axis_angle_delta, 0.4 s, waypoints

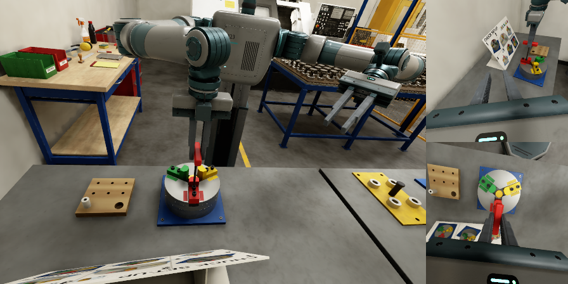R 723 -94 238, 0 0 -100, -21 98 0, 17. L 658 247 353, 61 -57 -54, -68 -73 0, 32. Base. Camera 1147 -49 567, -83 -2 -56, -10 99 12

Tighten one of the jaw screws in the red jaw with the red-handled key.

right position: 0.0 0.0 -0.8; rotation: 0.84 0.55 0.04 0.5; gripper: 0.0
left position: 0.0 0.0 0.0
base: 0.0 0.0 0.0
